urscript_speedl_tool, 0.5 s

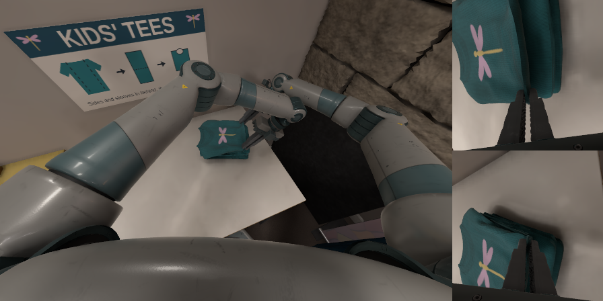R 86 576 570, -56 83 -1, 83 56 2, 6. L 90 575 408, -56 83 -2, 83 56 2, 8. Base. Head 3 56. Camera 670, 0 83 56, 100 0 0

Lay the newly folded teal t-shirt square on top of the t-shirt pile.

speedl(in_tool([-0.001, 0.032, 0.005, 0.03, 0.00, 0.00]), a=5) # right
rq_move(246) # right
speedl(in_tool([0.000, 0.032, 0.007, 0.04, 0.01, -0.01]), a=5) # left
rq_move(239) # left
set_base([0.000, 0.000, 0.000])
set_head([0.00, 0.00])
